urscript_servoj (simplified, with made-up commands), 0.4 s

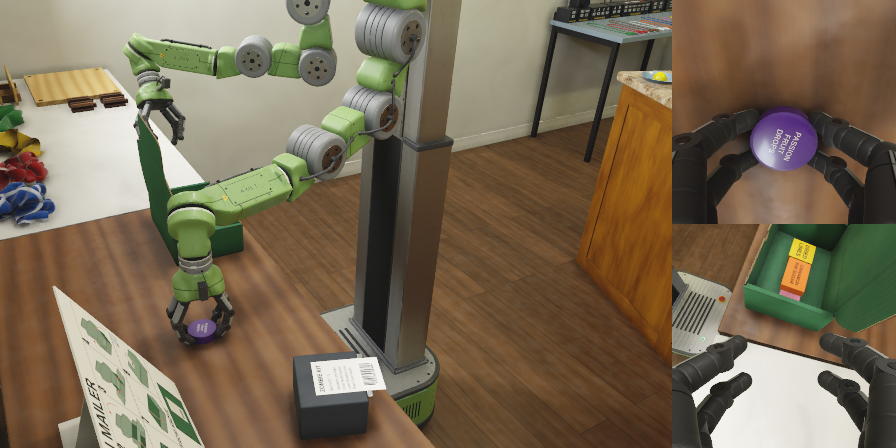R joints 30 -9 91 15 101 -152 24, 475 -260 165, 0 64 -77, 94 27 22, 59, tips 18 -38 147, 18 38 147, -18 38 146, -18 -37 147. L joints 19 16 46 29 36 -110 15, 574 364 16, 0 0 -100, -100 4 0, 39, tips 19 27 146, 18 -28 146, -18 -27 146, -18 27 146. Torso joints 722. Base. Camera 798 1304 800, -41 -76 -50, -89 46 3
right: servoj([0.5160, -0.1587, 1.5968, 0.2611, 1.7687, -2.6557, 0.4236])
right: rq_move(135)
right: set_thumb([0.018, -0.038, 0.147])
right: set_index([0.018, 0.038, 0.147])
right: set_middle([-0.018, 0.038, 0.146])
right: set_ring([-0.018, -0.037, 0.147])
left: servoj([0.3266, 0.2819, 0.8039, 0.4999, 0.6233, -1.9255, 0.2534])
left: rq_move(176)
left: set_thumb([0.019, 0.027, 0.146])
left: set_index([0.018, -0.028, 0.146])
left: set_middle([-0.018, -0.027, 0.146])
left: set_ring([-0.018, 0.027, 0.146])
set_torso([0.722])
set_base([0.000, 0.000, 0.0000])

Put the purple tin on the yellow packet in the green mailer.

right: servoj([0.5167, -0.1599, 1.5979, 0.2611, 1.7692, -2.6562, 0.4233])
right: rq_move(134)
right: set_middle([-0.018, 0.038, 0.147])
right: set_ring([-0.018, -0.038, 0.147])
left: servoj([0.3251, 0.2502, 0.8971, 0.4998, 0.6692, -2.0136, 0.3007])
left: rq_move(207)
left: set_thumb([0.019, 0.019, 0.144])
left: set_index([0.018, -0.017, 0.144])
left: set_middle([-0.018, -0.017, 0.144])
left: set_ring([-0.018, 0.016, 0.144])
set_base([0.000, 0.000, -0.0001])
